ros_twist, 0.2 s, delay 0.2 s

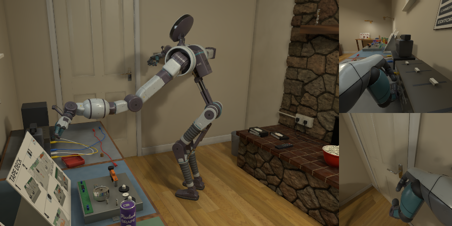R 604 -399 1114, 14 56 -82, 96 -26 -1, 14, tips 24 35 133, 26 83 135, 9 55 93. L 566 1056 816, 21 58 -79, 78 -59 -22, 0, tips 22 -44 133, 27 -69 137, 9 -56 78. Base. Camera -671 2229 1446, 36 -89 -28, -93 -38 1

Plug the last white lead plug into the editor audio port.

right_twist: {linear: {x: 0.000, y: 0.000, z: 0.000}, angular: {x: 0.00, y: 0.00, z: 0.00}}
right_gripper: {position: 0.014}
right_thumb: {thumb_x: 0.000, thumb_y: 0.000, thumb_z: 0.000}
right_index: {index_x: 0.000, index_y: 0.000, index_z: 0.000}
right_middle: {middle_x: 0.000, middle_y: 0.000, middle_z: 0.000}
left_twist: {linear: {x: -0.003, y: 0.000, z: 0.000}, angular: {x: 0.00, y: 0.00, z: 0.00}}
left_gripper: {position: 0.000}
left_thumb: {thumb_x: -0.012, thumb_y: 0.055, thumb_z: 0.025}
left_index: {index_x: -0.013, index_y: -0.062, index_z: 0.035}
left_middle: {middle_x: 0.000, middle_y: 0.000, middle_z: 0.000}
cmd_vel: {linear: {x: 0.001, y: 0.001}, angular: {z: 0.00}}
